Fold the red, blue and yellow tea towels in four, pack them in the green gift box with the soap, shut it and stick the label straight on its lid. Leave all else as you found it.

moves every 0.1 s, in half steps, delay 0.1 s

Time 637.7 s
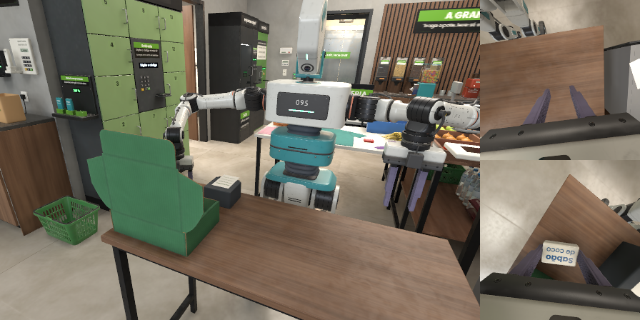C522 R438638493501600500600499506085e441552566 L613595407500600500592500461050e677539445

R500500500501498502500
hold
hold
R502470499498504501500
R503438495498506501500
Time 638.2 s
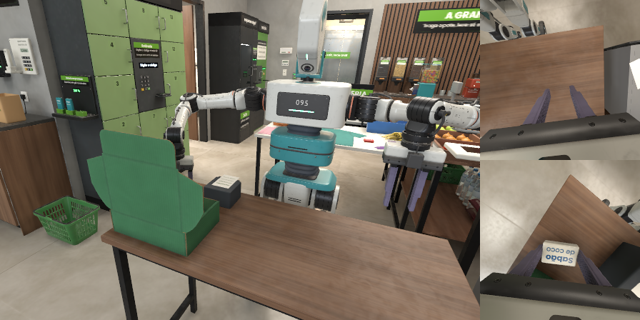C522 R438638493500600500600500506085e441551566 L613595407500600500592500461050e677539445

R504424492500506500500
R503428490502508499500e498484497
R502436480500512500500e496482485
R502446470498514501500e496488475
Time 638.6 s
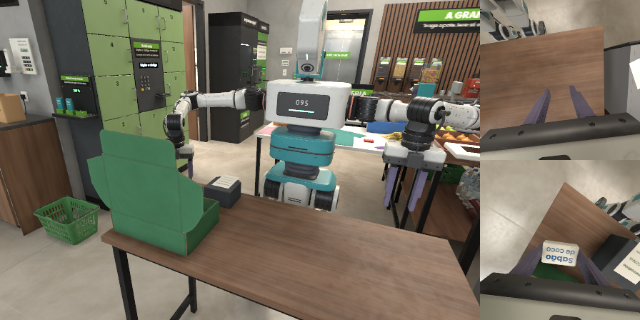C522 R439624492500600500600500501085e441549567 L613595407500600500592500461050e677539445

R503450465498514501500e497496470
R501452459497516500500
R497468441497520500500
R492482422498522501500
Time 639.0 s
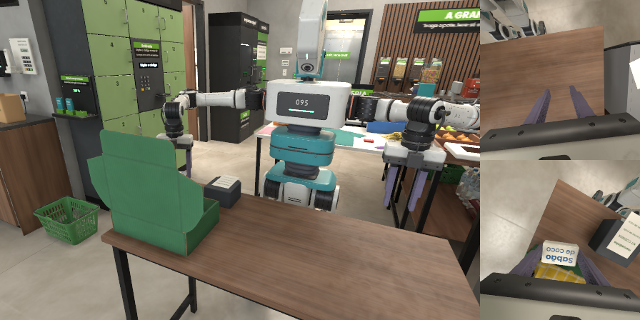C522 R439611482499600498599501487085e440547557 L613595407500600500592500461050e677539445

R489488412498522501500
R491490413496522501500
R488502423496518501500
R485516433498514501500e513500436
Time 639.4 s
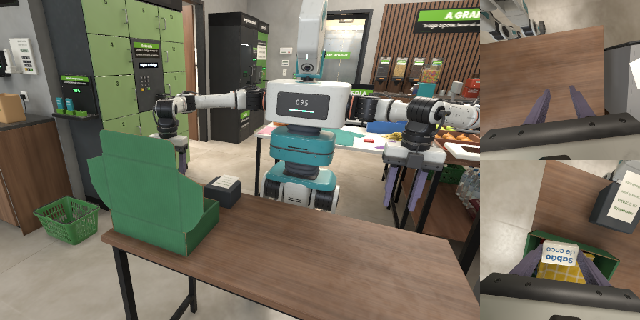C522 R437609464499600497596500471085e441549539 L613595407500600500592500461050e677539445

R486522437498514501500
R487522441498512501500
R489530463498508501500
R491536482498504501500
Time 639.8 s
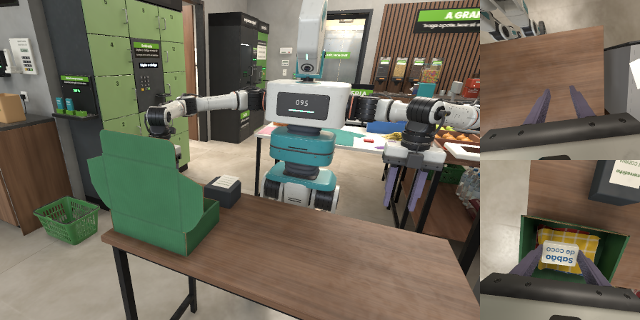C522 R435613452499600497593500463085e444549528 L613595407500600500592500461050e677539445

R493538491
R492536493500502500500
R490528497
R490518503
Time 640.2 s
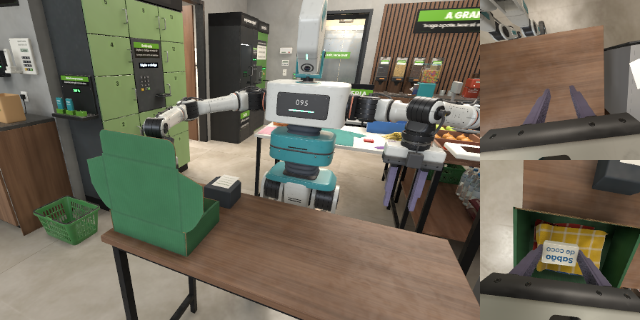C522 R433621449498600497592500460085e446553525 L613595407500600500592500461050e677539445

R489514506
R487512505
R488510504
R492506503
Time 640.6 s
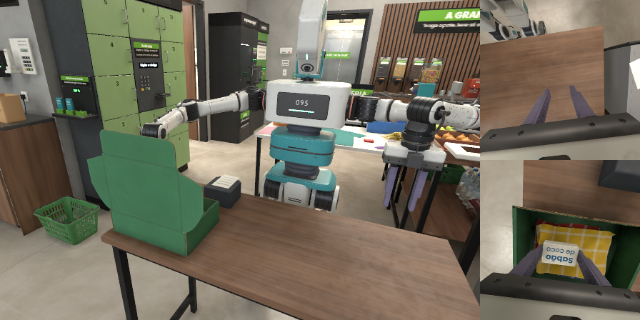C522 R430626449498600497592500460085e446554525 L613595407500600500592500461050e677539445

R495504504
R492504503
R492504503
R494504502
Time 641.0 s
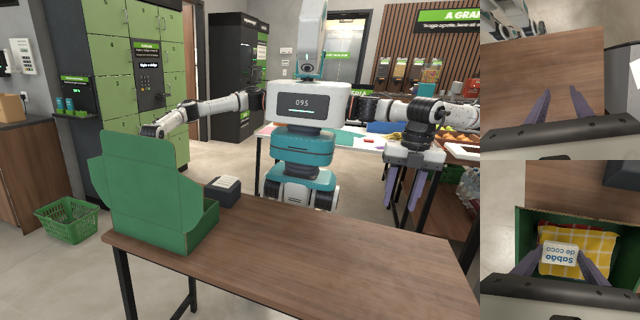C522 R428627450498600497592500460085e446555526 L613595407500600500592500461050e677539445

hold
hold
hold
R500502500
R500506500
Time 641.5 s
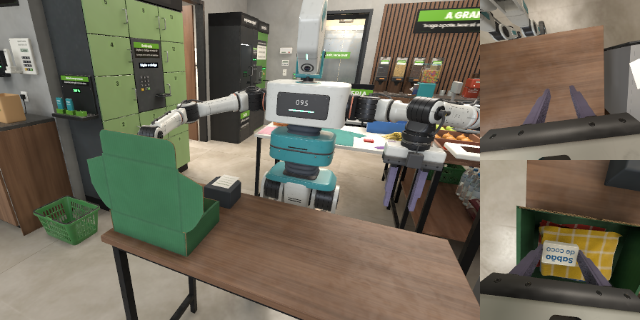C522 R428627450498600497592500460085e446555526 L613595407500600500592500461050e677539445

R498508501
R498510501
R498510501
R500508500
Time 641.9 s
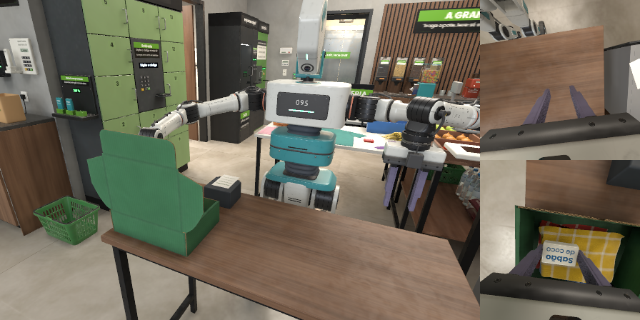C522 R427629451498600497592500460085e446556526 L613595407500600500592500461050e677539445

R499508498
R499510498
R498508501
hold
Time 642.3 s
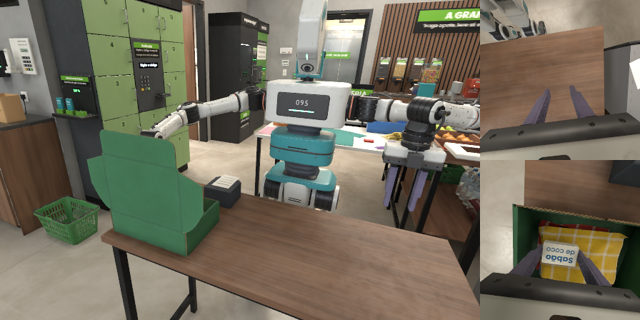C522 R427631450498600497592500460085e446557525 L613595407500600500592500461050e677539445

hold
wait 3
R500502500
R500504500
R502506499
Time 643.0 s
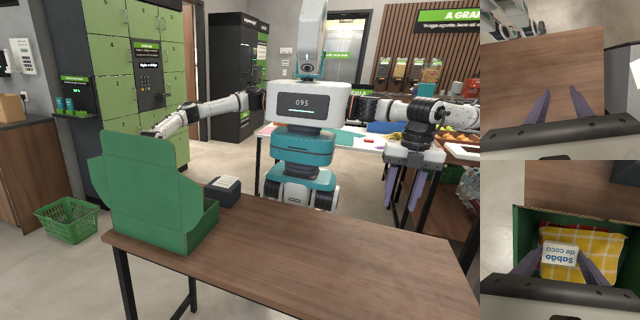C522 R427632451498600497592500460085e446557525 L613595407500600500592500461050e677539445

R502508499500500497500
R500506500
hold
hold
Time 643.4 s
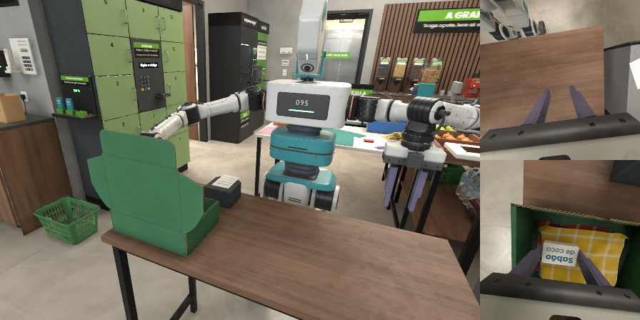C522 R427633450499600497592500460085e447557525 L613595407499600500592500461050e677539445

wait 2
R500504500500500500512
R500502500500500500513
R500490503
R500476503
R500468500
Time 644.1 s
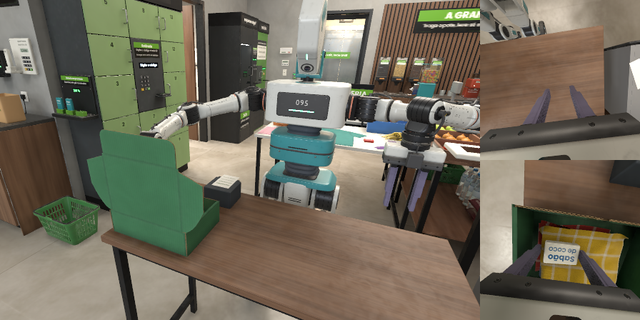C522 R427630451499600497592500460098e446556526 L613595407500600500592500461050e677539445

R500468500
R502468499e497480502
R500468500
R502464509497500502500
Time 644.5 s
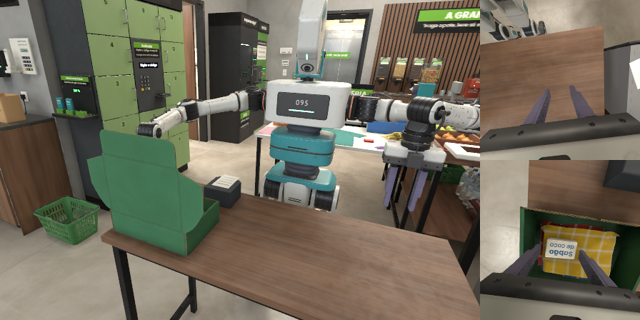C522 R427623451499600497592500460098e445553526 L613595407500600500592500461050e677539445

R504458515494500502500
R504454518494500502500
R505454519494500502500
R505456519494500502500
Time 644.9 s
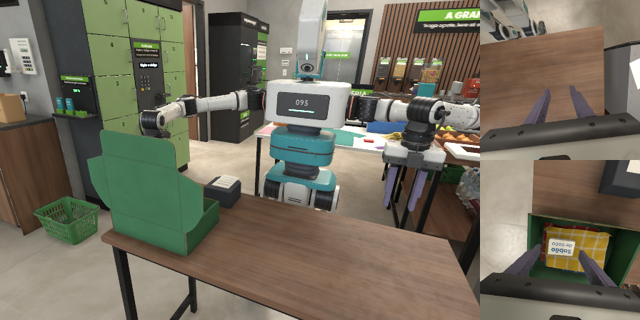C522 R428615454497600492592500460098e443550532 L613595407500600500592500461050e677539445

R505456519492500503488
R505456529488500504500
R506456541487500505475
R507456548487500505500
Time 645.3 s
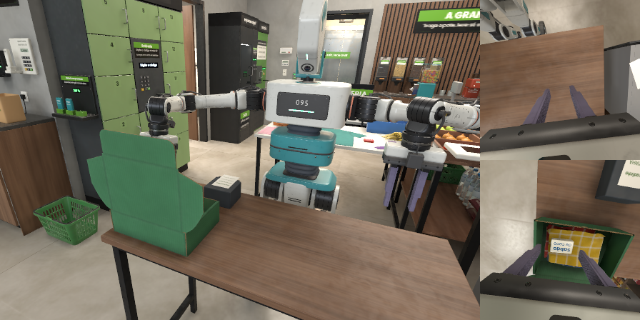C522 R429605460493599485592500460098e440548542 L613595407499600500592500461050e677539445

R507456548487500505470
R507456545487500505500
R508460542487500505500
R504474525
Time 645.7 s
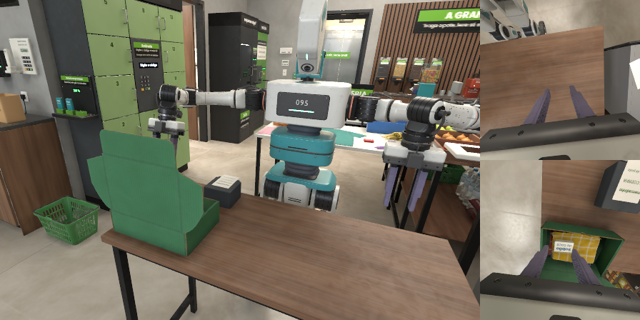C522 R431595470488596474592501460060e440545559 L613595407499600500592500461050e677539445

R502492509
hold
hold
R517492492501486504500 L487490503496516498500
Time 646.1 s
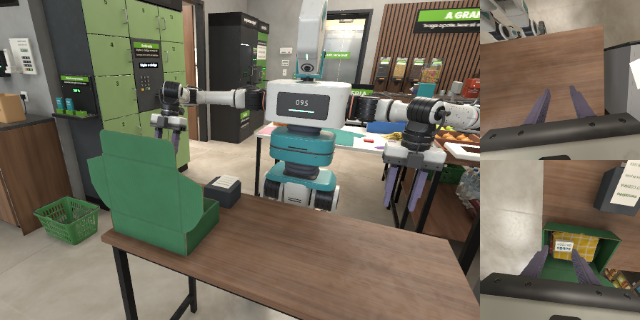C522 R431593472488595472592500460060e440544565 L613595407500600500592500461050e677539445

R533482484503472508500 L474482503495530497500
R541480481503468508500 L467478500495534497500
R541480481505468506500 L467478500494534499503
R542480482506468508500e498488471 L470478503494534499500e492494493
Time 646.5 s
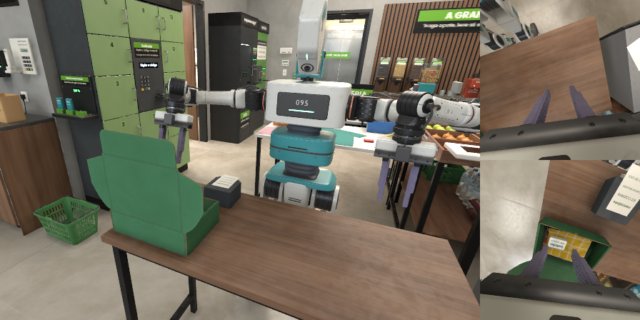C522 R438589469488595472598506479060e440544561 L607591407501600496581497442050e673538442

R542480482505468509500 L470480503495534497500e479490486
R542480482505466509500 L468480502495534497500e475490484
R541482481506468508500 L467478500493534498504e477486487
R541480481503468508500 L468478502493534498500
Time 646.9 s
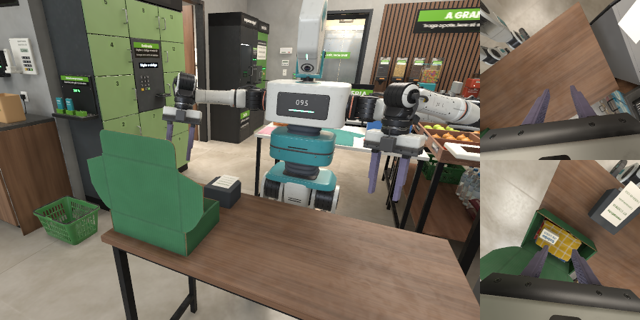C522 R447585465489596473599513504060e439542555 L600586408501600491563492423054e669536439

R542480482503468508500 L468480502496532498500
R542480482505468509500 L467478503496534498500
R541480481505468509500 L467478500493534498500
R539480482505468506500 L468480502493534498500
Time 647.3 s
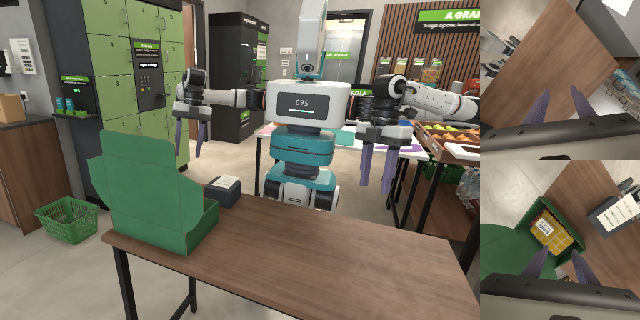C522 R457580461489596473594519529060e440540547 L593581408500599487541488410054e664533437

R540480484505468506500 L467480503493534498503
R542480482505468509500 L467478503494534499500
R541480481505468509500 L468478502496534498500
R541480481503468508500 L468478502495532497500
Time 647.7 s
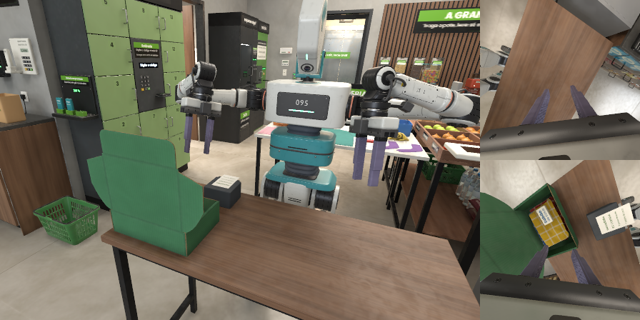C522 R466576457490596474582523552060e441538538 L586577409497598482516483403054e659532435

R540482484503468508500 L466480502493532498500
R540480484505470509500 L466480502494534499500
R541480481505470509500 L468478502494534499500
R541480481506468508500 L468478502493534498500
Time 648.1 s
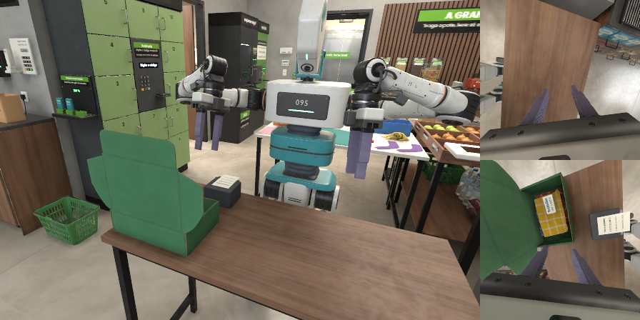C522 R475571453489596475566526571060e444535530 L578572409494598479490479403057e654530433

R540480484505468506500e518478465 L467478503493534498503e479482496
R540480484503468508500e518472471 L465478504495534497500
R538482483503470508500e519466475 L470480503496532498500
R524488489502482506500e512476486 L483488501497518500500
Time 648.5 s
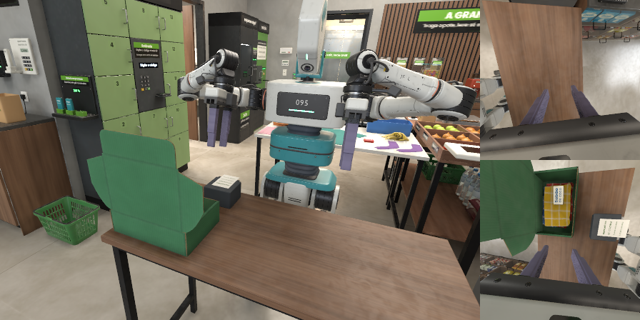C522 R484567449490597476545526586060e448530522 L571567410491597477464475410057e649526432

L494496499
hold
L498502501500500500500
hold
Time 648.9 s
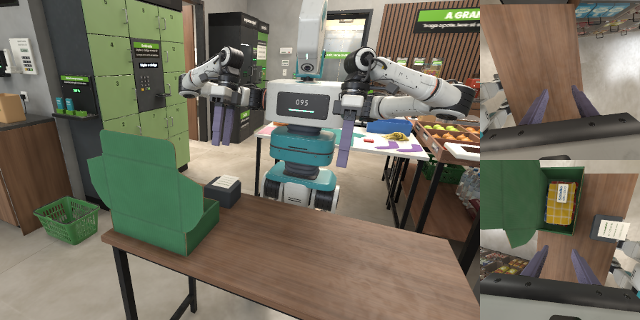C522 R486566448489596476540526588060e450527520 L569566410490597476460474412060e647526431

hold
hold
B498500500
B491500500
B480500500
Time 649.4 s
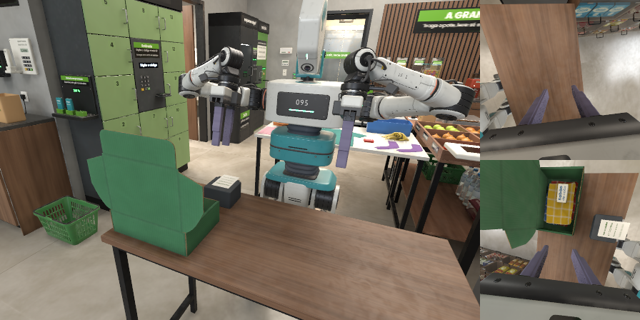C522 R486566449489597476540526588060e450527520 L569566410490597476460474412060e647526432

L502496503 B469500501
B460500501
B453500501
L501500502 B446500501
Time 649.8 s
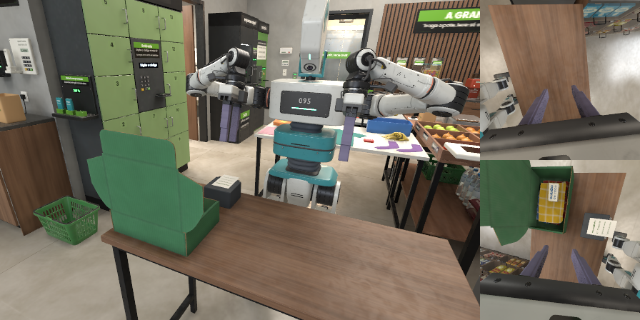C522 R492566462489597476540526588060e455527531 L576566424490597477460474412060e653526443

B440500501
B437500501
B435500501
B434500501
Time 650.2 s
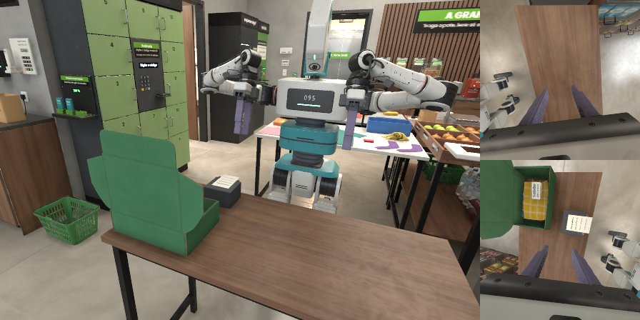C522 R504566486489596476539526588060e466527554 L588566449490597476460474412060e664526467

B435500501
B438500501
B442500501
B448500500
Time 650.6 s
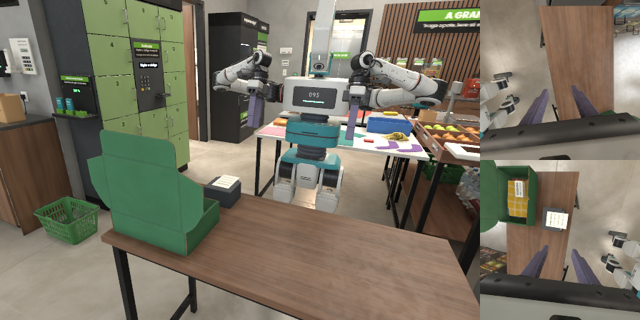C522 R516566512489596476539526588060e478527580 L600566475490597476461474412060e676526494

B456500500
B464500501
B473500501
B483500500
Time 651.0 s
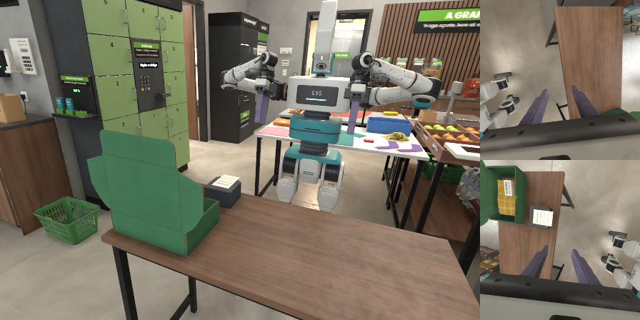C522 R524566529489596476539527588060e486527599 L608566492490597476461474412060e685526512

B493500500
B500500497
B503500491
B504500483
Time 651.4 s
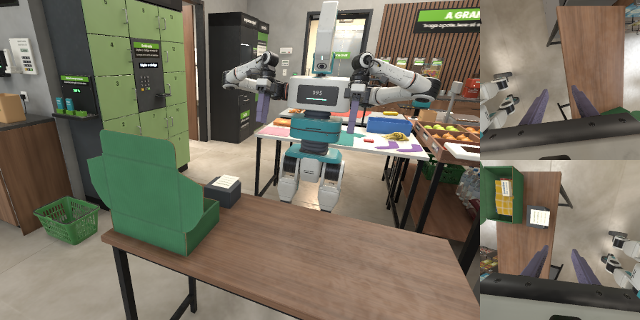C522 R524566532489596476540526588060e488527603 L608566494489597476460474412060e686526516

B506500476
R498500501 L498500501 B508500469
B510499463
L497500500 B511499457
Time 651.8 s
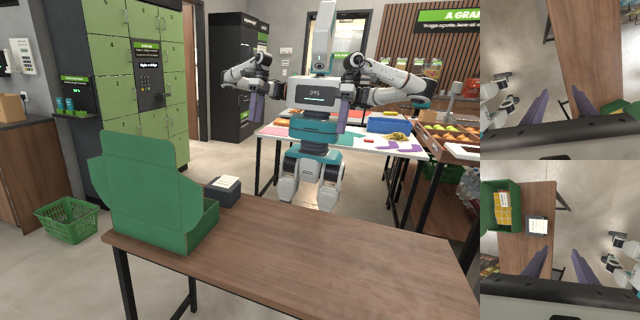C522 R515566537487596477547526584060e485527610 L596566492488597477453474416060e677526509

R498500501 B513499451
R498500501 B514500445
B516499439
B517499435
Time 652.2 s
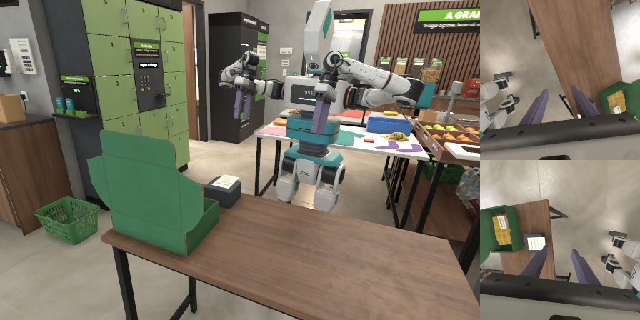C522 R497566551483596480561526574060e481527629 L568566492484597480438474426060e649526493

B518499431
L498500501 B519499427
R501500502 B520498424
B521498422
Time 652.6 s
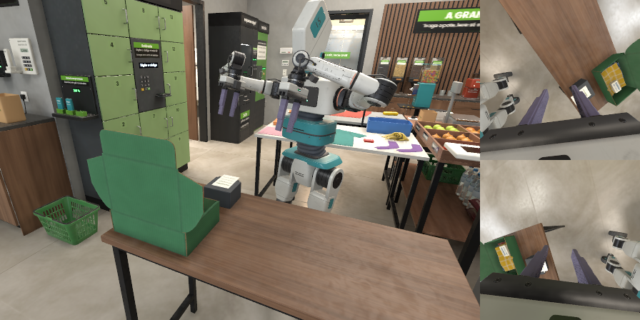C522 R482566569480596483575526561060e481527646 L540566497480597484425474439060e624526483

L498500501 B521499420
B521499419
R500500500 B522498418
B522498418
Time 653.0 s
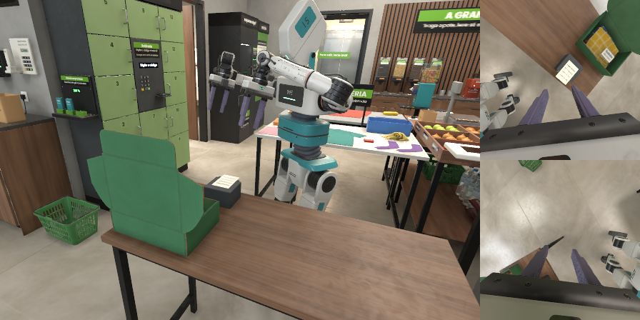C522 R467566595476596489587526541060e485527670 L506566512477597489412474459060e584526478

B521498419
B521499420
B521499421
B520499424
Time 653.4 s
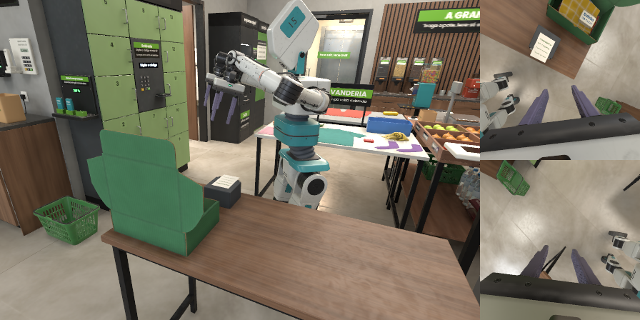C522 R459566625474596495595526518060e495527693 L476566535475597495405474482060e543526482

B519498427
B518498431
B517499435
B516500440
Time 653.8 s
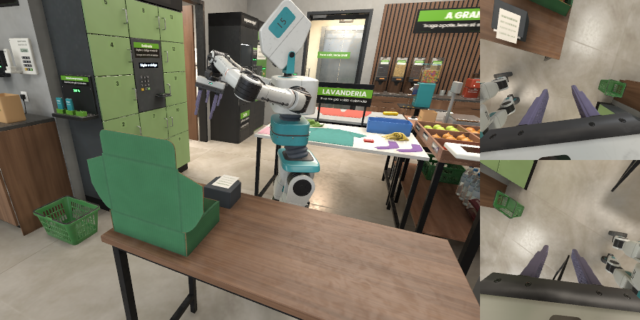C522 R459566653474596501596526496060e510527711 L455566561474597501403474504060e508526495

B515500445
B513499451
B511499456
L502500499 B510499462
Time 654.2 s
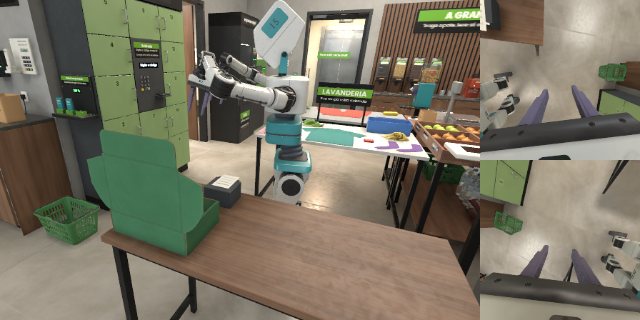C522 R462566673474596505594526480060e523527723 L443566583475597505405474520060e483526510

R500498497 B508500469
B506500476
L500500497 B505500483
R499500498 L500498497 B503500491
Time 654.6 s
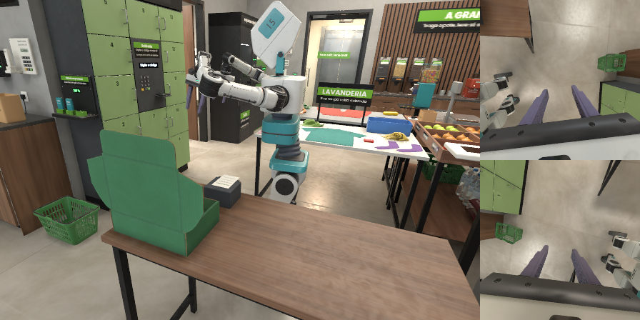C522 R466566683475596508592526472060e531527728 L439566595475597507408474528060e471526520

hold
B502500506
B506500515
B511500524
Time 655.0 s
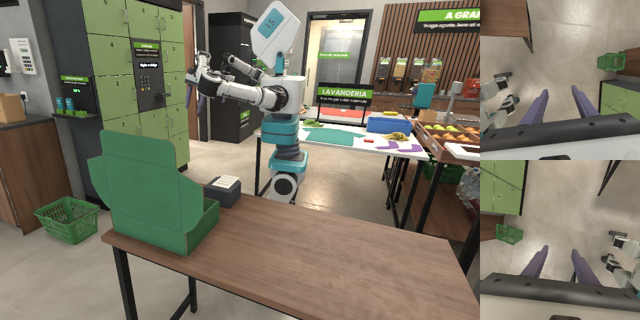C522 R464566682475596507593527473060e529527728 L438566594475597507407474527060e470526520

L497502500 B515501533
R499500498 L499502498 B519501542
B522501549
R499500498 B524501556
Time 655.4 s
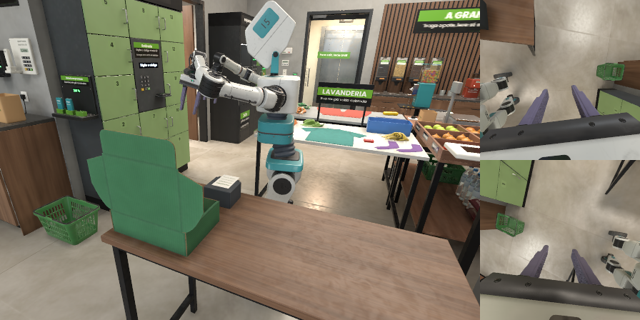C522 R447566670474596504595526485060e506527724 L432566579474597504405474515060e473526510

L499500498 B527501562
R499500498500498500500 L500500497 B529502568
B531502572
B533502575
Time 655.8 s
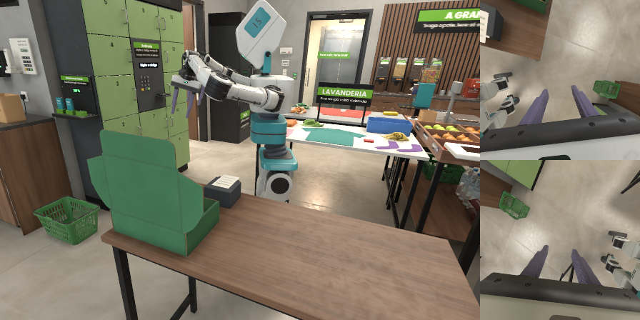C522 R423566646474597498596526505060e470527711 L428566554474597499404474495060e483526495

B534503578
R499500498 B534503579
R500500497 B534503579
L502500499 B534502579
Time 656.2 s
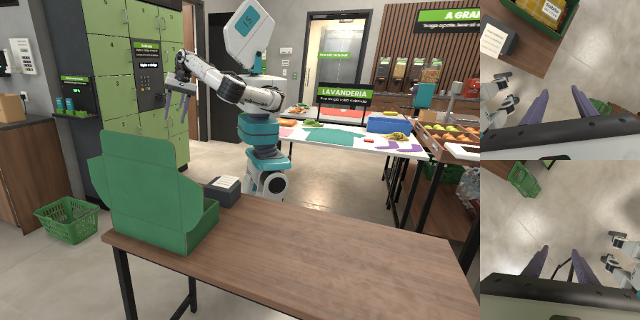C522 R404566616475597493593526526060e441527693 L429566528475597493407474475060e493526483

B533502577
B532502573
B530502569
B528502564
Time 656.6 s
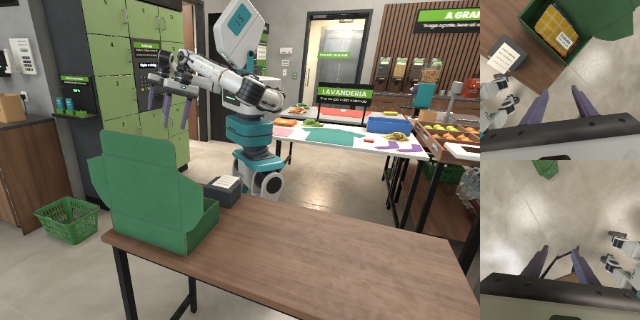C522 R391566576478597487583526549060e403527656 L437566497478597487416474452060e513526469

B525502558
B522501551
B519500544
L498500501 B516500536
